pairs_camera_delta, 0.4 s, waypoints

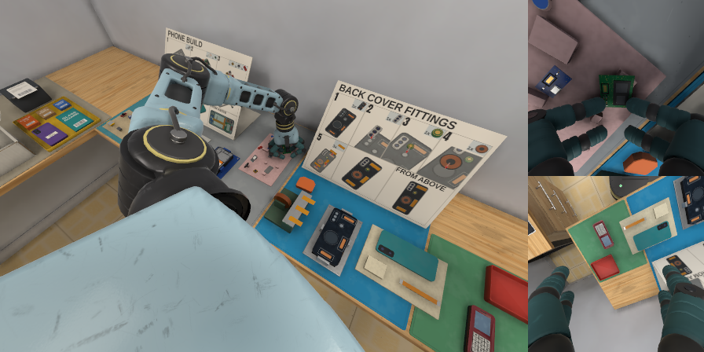R 504 127 267, 0 57 82, -53 -69 49, 112, tips 19 -66 131, 19 66 131, -19 66 131, -19 -66 131. L 88 -75 807, 13 65 75, 99 -11 -8, 20, tips 19 18 109, 19 -19 109, -19 -17 109, -19 17 109. Base. Head 58 55. Camera 624, 0 -57 -82

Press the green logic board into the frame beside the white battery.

R: position x=+0 y=+0 z=+0 | L: position x=+0 y=+0 z=+0 grip=-15 thumb thumb_x=+0 thumb_y=-3 thumb_z=-1 index index_x=+0 index_y=+5 index_z=-2 middle middle_x=+0 middle_y=+3 middle_z=-2 ring ring_x=+0 ring_y=-3 ring_z=-2 | base forward=+0 left=+0 turn_left=+0.0
